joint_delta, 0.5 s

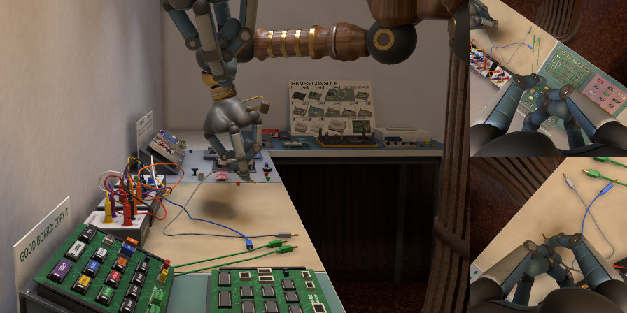R joints 38 89 -95 121 102 -85 82, 480 -66 115, -25 5 -97, 97 0 -25, 0, tips 0 20 148, 13 2 176, 0 -25 105, -14 -1 176. L joints 74 111 -81 104 134 -95 20, 543 365 364, -23 -30 -93, -95 26 15, 0, tips 0 -20 150, 20 0 179, 0 24 107, -20 0 179. Torso joints 300. Base. Camera 581 1174 383, -6 -98 -18, -100 6 0

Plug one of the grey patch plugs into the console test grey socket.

R594543545566402529362500t500506493i486498491m500499508r514501491 L500503503497503496500500t500494491i500500500m500501507r500500499 T495 B500500500
